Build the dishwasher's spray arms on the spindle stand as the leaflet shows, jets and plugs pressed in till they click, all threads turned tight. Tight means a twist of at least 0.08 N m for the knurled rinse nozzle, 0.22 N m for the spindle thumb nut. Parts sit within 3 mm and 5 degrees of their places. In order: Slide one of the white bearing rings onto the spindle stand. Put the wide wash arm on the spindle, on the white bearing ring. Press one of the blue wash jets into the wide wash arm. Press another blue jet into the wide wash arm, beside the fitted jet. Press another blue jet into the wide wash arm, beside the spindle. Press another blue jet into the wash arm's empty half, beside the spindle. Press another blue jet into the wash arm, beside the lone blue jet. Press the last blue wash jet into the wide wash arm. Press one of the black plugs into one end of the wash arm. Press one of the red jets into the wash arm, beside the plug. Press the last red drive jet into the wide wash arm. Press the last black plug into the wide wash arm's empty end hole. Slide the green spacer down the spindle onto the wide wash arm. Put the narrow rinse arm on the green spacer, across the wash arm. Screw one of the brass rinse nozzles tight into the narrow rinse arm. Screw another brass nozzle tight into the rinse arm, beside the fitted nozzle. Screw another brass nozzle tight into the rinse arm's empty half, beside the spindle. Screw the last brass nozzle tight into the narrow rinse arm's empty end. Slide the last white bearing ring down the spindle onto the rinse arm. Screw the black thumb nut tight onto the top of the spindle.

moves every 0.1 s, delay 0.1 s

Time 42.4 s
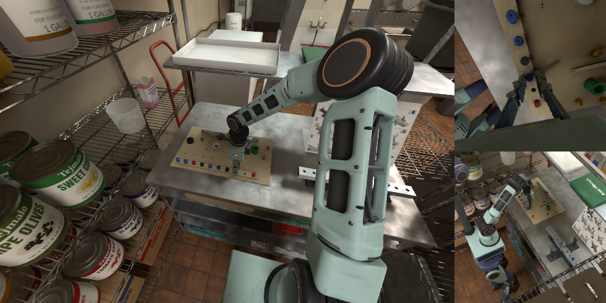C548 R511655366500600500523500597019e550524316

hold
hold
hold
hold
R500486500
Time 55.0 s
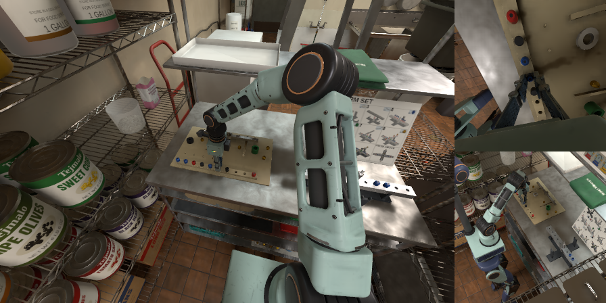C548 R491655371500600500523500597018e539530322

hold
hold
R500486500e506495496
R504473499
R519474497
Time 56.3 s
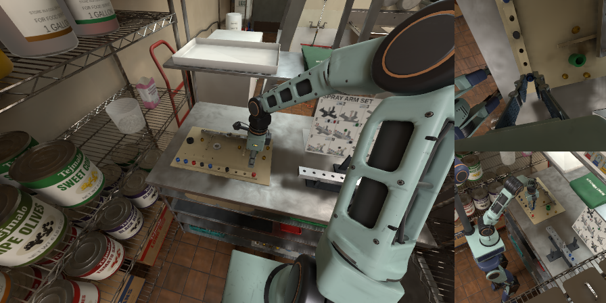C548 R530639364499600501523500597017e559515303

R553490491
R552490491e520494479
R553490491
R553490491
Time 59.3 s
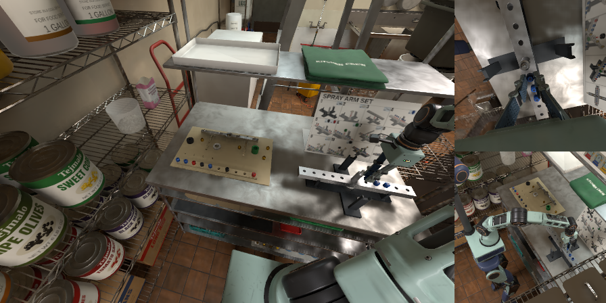C548 R642637344500600500524500597017e602527277

R506509498
R502508499
R499507500
R499506500
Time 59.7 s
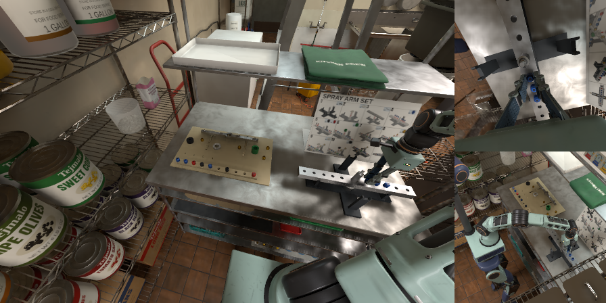C548 R644641343500600500524500597017e604529277

hold
R500501500
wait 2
R500503501
R500506501
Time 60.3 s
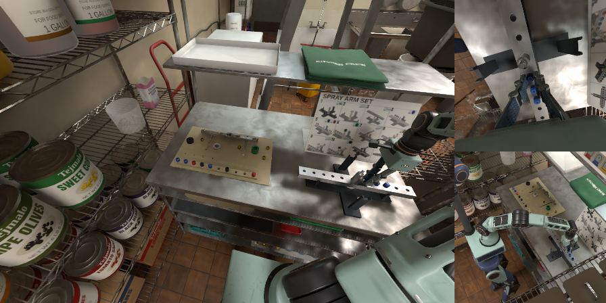C548 R644642343500600500524500597017e604529277

R500509500
R500512500
hold
hold
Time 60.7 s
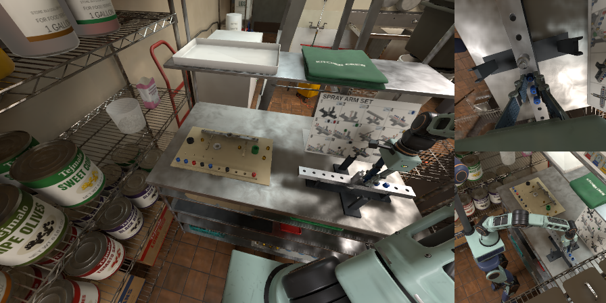C548 R644642344500600501524499597017e605530278

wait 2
R500508500
R500504500
R500500500
R499497500
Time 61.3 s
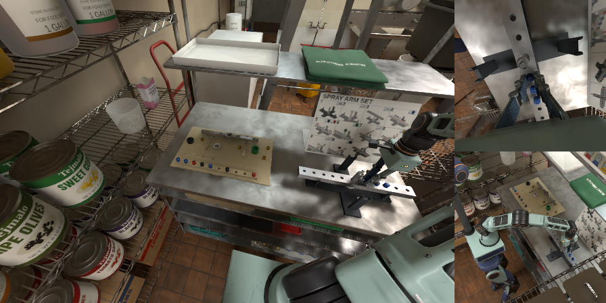C548 R644642344500600500524500597017e605529278

hold
R500497501
hold
R500498500
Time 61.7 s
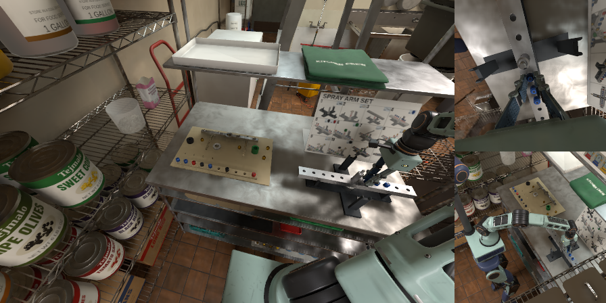C548 R644642344500600500524500597017e604529277

hold
hold
hold
R500499500500500500510
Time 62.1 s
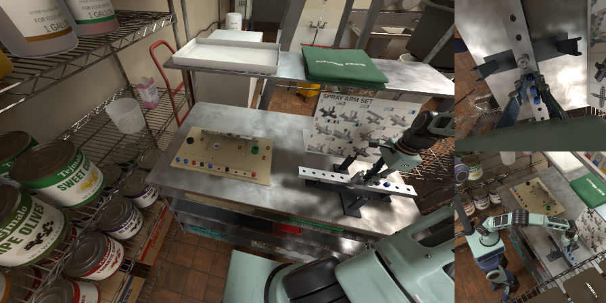C548 R644642344500600500524500597017e604529277

hold
hold
hold
hold
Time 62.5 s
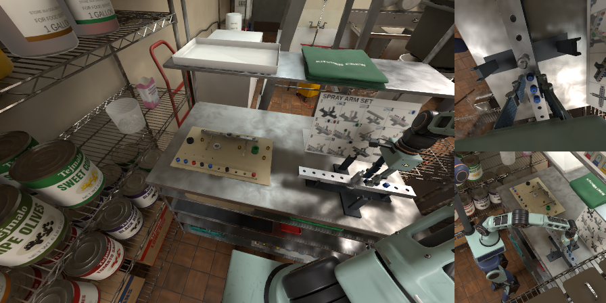C548 R644641344500600500524500597028e604529277

hold
R497486500500500500506
R493471501e492488493
R483460503
R472461505
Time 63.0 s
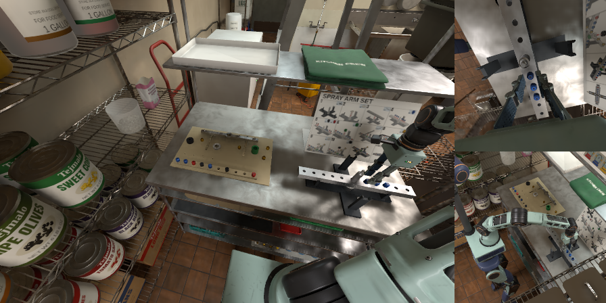C548 R642635344500600500524500597033e602526276

R460473507
R452489508499500501500
R449500509
R447506510
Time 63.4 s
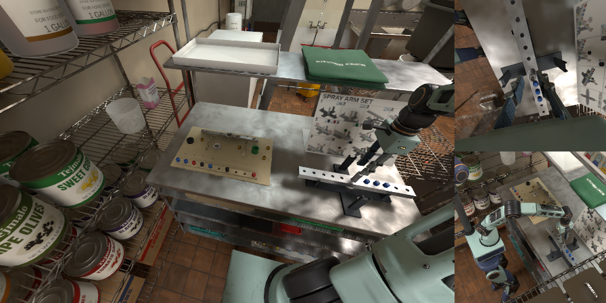C548 R626623347500600500524500597034e592516274

R446508510
R447508510
R447507510
R448507509
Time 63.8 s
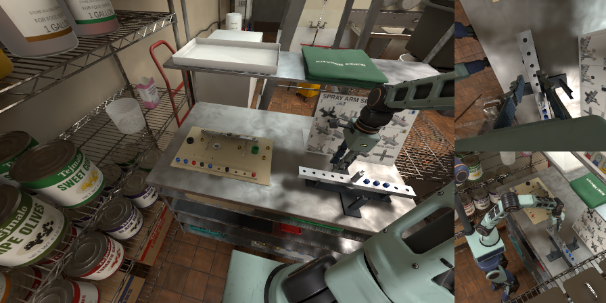C548 R603626351500600500524500597034e583512278

R447508509e488497510
R447508510
R447507509
R447507510
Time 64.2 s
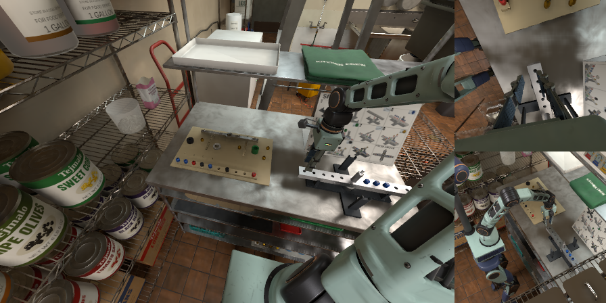C548 R579630355500600500524500597034e576510283

R448507509
R448508509
R447508510
R447507510
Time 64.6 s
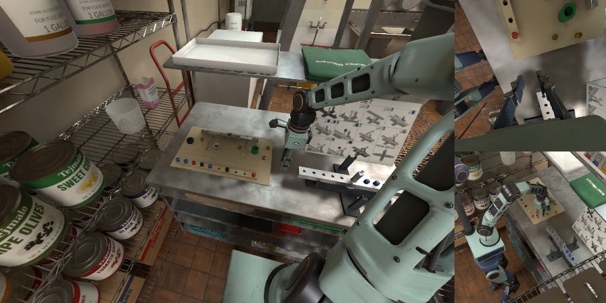C548 R556633360500600500524500597034e569510290

R447507510
R447508509
R447508509
R447507509
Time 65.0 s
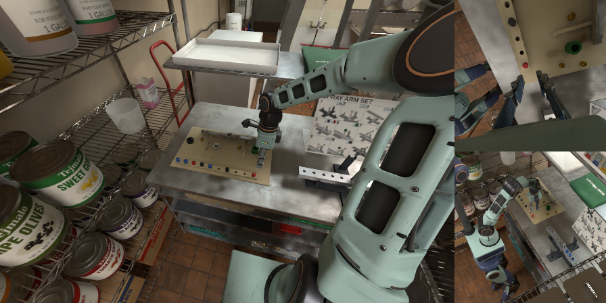C548 R535636364501600500524500597034e561513300

R447507510e481513522
R448507510
R447508510
R446508509
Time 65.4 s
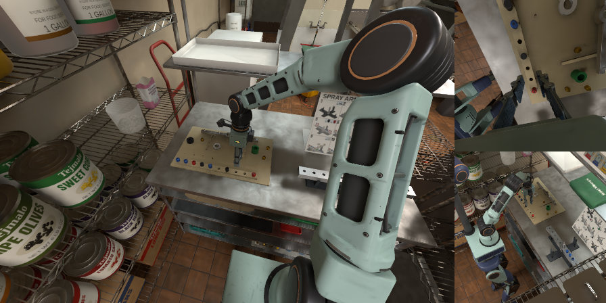C548 R509639368500600499524500597034e551519310

R447507509
R452506509501499501500
R463505507
R477504504
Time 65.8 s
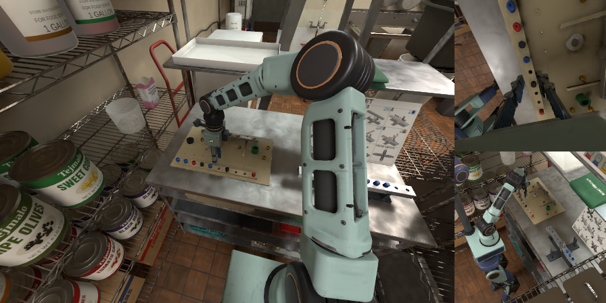C548 R487643373500600500523500597034e538526319

R489501502
hold
hold
hold
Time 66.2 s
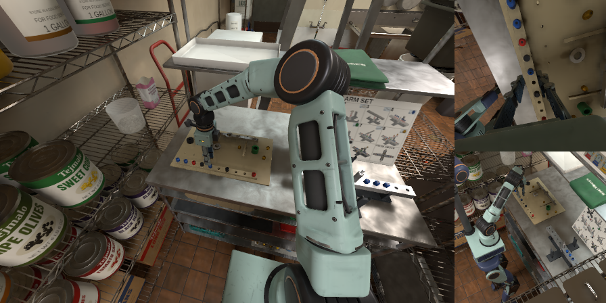C548 R480643374500600500523500597034e534528321

hold
R501509501
R501517501
R500522501
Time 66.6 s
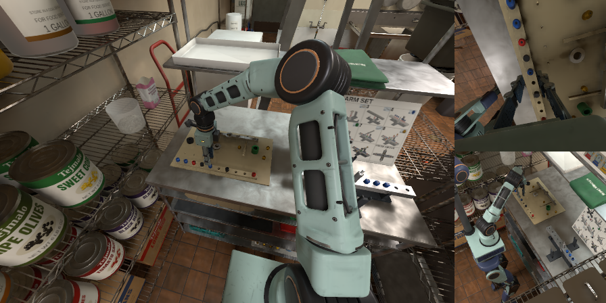C548 R480645374500600500523500597034e535529322

R500522500
R500517500
R500511500500500500500
R500505500
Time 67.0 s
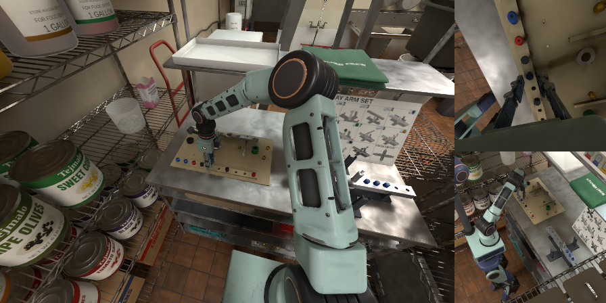C548 R481654374500600500523500597034e533533324

R500502500
hold
hold
R500500500500500500466
hold
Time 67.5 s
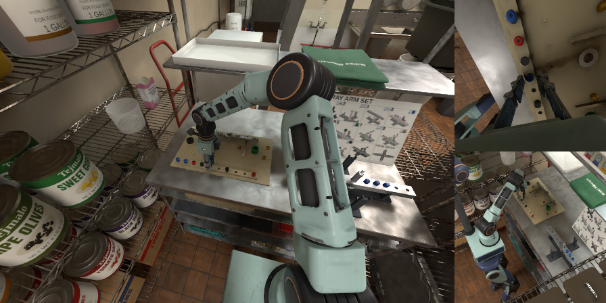C548 R480655374500600500523500597034e533534325

hold
hold
hold
hold
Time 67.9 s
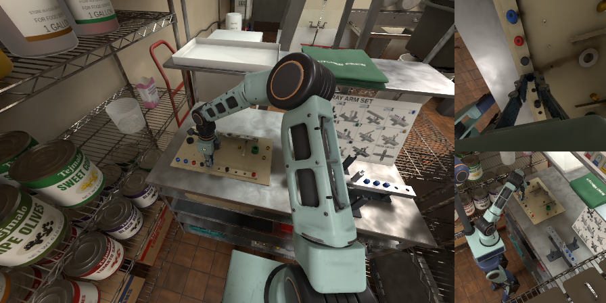C548 R480655374500600500523500597018e533534325

hold
hold
R500485500
R503471500
R516466497
